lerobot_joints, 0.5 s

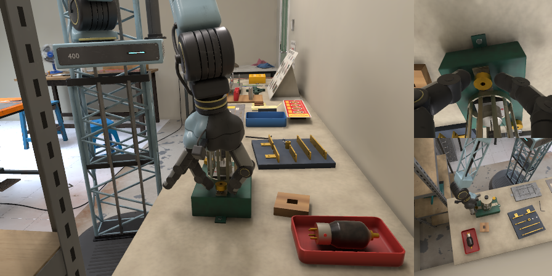R joints -33 59 -11 86 27 47 123, 679 345 80, -21 9 -97, -46 -89 2, 31, tips 0 -29 176, 30 110 169, 0 25 178, -30 104 173. Torso joints 660. Base. Camera 1281 265 380, -95 9 -31, 11 99 -5
{"j1.pos": -32.9, "j2.pos": 59.4, "j3.pos": -11.3, "j4.pos": 86.2, "j5.pos": 27.1, "j6.pos": 47.2, "j7.pos": 123.2, "grip.pos": 20, "thumb_x.pos": 0.0, "thumb_y.pos": -28.5, "thumb_z.pos": 175.8, "index_x.pos": 30.3, "index_y.pos": 109.9, "index_z.pos": 169.1, "middle_x.pos": 0.0, "middle_y.pos": 25.5, "middle_z.pos": 177.5, "ring_x.pos": -30.3, "ring_y.pos": 103.7, "ring_z.pos": 173.0, "t1.pos": 660.3, "forward.pos": 0.0, "left.pos": 0.0, "turn_left.pos": 0.0}

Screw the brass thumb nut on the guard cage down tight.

{"j1.pos": -29.8, "j2.pos": 62.1, "j3.pos": -8.7, "j4.pos": 80.0, "j5.pos": 23.5, "j6.pos": 54.2, "j7.pos": 114.1, "grip.pos": 19, "thumb_x.pos": 0.0, "thumb_y.pos": -26.8, "thumb_z.pos": 175.8, "index_x.pos": 30.3, "index_y.pos": 125.1, "index_z.pos": 157.3, "middle_x.pos": 0.0, "middle_y.pos": 25.2, "middle_z.pos": 177.6, "ring_x.pos": -30.3, "ring_y.pos": 125.0, "ring_z.pos": 157.1, "t1.pos": 660.4, "forward.pos": 0.0, "left.pos": 0.0, "turn_left.pos": 0.0}
